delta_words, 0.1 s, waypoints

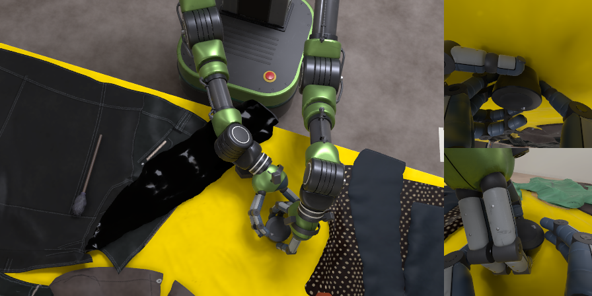R 160 1361 331, 21 23 -95, -96 -15 -25, 71, tips 0 -43 146, 12 41 147, -12 49 147. L 158 1379 325, -38 92 1, 11 5 -99, 52, tips 0 36 145, 12 -33 146, -12 -34 146. Camera 1398, 1 93 37, 100 -1 0

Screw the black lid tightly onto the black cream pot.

R right 1 up 2 ccw 5 close 20t500509500i500492500m500486500 L right 1 down 2 tipaway 0 close 14t500477494i500518496m500521494
